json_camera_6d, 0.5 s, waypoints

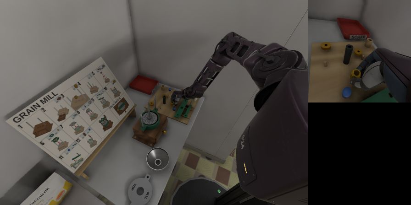R 118 -1 946, -34 71 62, -30 -70 65, 10, tips 13 23 105, 13 55 106, 5 36 62, -8 34 55, -18 33 50. Base. Camera 742, -4 -67 -74
{"arm": {"position": [0.118, -0.001, 0.946], "rotation": [-0.894, -0.036, -0.447, -0.296, -0.701, 0.649], "gripper": 0.010, "thumb": [0.013, 0.023, 0.105], "index": [0.013, 0.055, 0.106], "middle": [0.005, 0.036, 0.062], "ring": [-0.008, 0.034, 0.055], "little": [-0.018, 0.033, 0.050]}, "base": [0.000, 0.000, 0.000]}

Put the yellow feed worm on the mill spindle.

{"arm": {"position": [0.114, -0.014, 0.928], "rotation": [-0.890, -0.013, -0.456, -0.321, -0.692, 0.647], "gripper": 0.000, "thumb": [0.014, 0.033, 0.102], "index": [0.015, 0.044, 0.102], "middle": [0.005, 0.037, 0.057], "ring": [-0.008, 0.034, 0.052], "little": [-0.017, 0.033, 0.048]}, "base": [0.000, 0.000, 0.000]}
